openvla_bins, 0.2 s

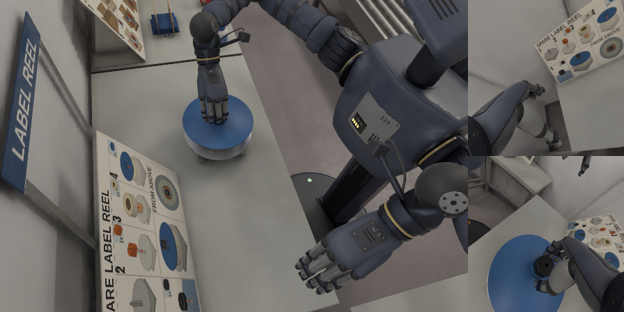R -45 -132 885, -5 52 85, 24 83 -49, 52, tips 15 13 124, 21 80 125, 4 80 125, -13 81 122, -28 83 110. L 170 173 552, -6 53 85, 89 -36 28, 96, tips 15 12 123, 21 -106 124, 4 -106 125, -13 -107 122, -28 -104 102. Base. Camera 833, 6 -53 -85

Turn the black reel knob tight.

127 128 128 133 84 57 139 128 128 128 128 128 128 128 128 128 128 128 128 128 128 128 128 128 128 128 128 128 255 128 128 128 128 128 128 128 128 128 128 128 128 128 128 128 128 128 128
